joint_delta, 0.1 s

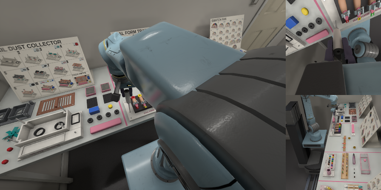R joints 41 -16 50 121 -11 83 -5, 329 109 159, 0 0 -100, -26 -97 0, 20. Torso joints 297. Base. Camera 12 154 502, 61 -26 -75, -38 -92 0

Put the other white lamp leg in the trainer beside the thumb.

R503506510517510471514490
